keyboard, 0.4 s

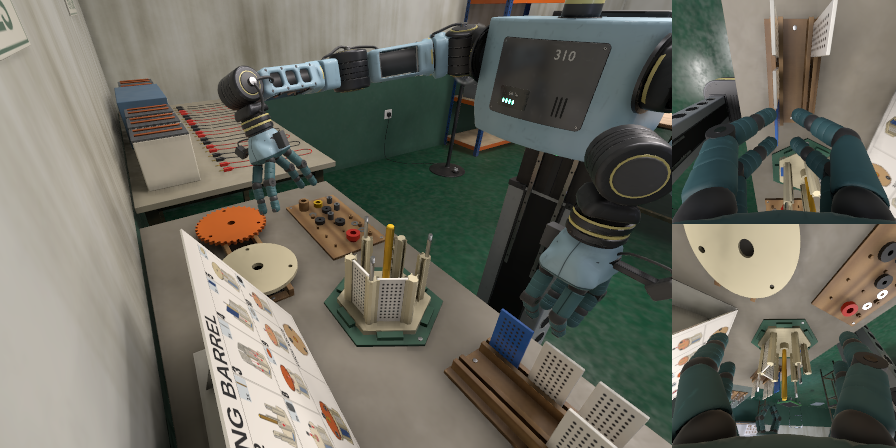R -103 330 637, 36 91 -21, 50 0 87, 112, tips 19 -66 131, 19 66 131, -19 66 131, -19 -66 131. L 296 358 326, -1 100 1, -87 0 -50, 15, tips 19 15 131, 19 -16 131, -19 -15 132, -19 15 131. Base. Camera 538, 0 54 84, 100 1 0

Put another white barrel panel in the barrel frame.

L> d9 f24 s7 x1
